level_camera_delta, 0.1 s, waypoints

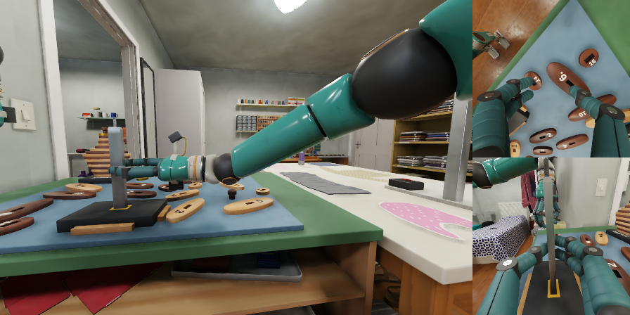R -249 54 335, -99 -1 -11, -11 0 99, 3, tips 0 -11 144, 12 9 146, -12 9 146. L -484 58 300, 0 100 0, -76 0 65, 57, tips 0 37 146, 12 -36 147, -12 -36 147. Base. Head 0 5. Camera 1034, 0 9 100, 100 0 0

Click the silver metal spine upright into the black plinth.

R500514500499500498497t500529482i500475486m500475486 L499502500500500500501t500500500i500500500m500500500 B500500500 E500501
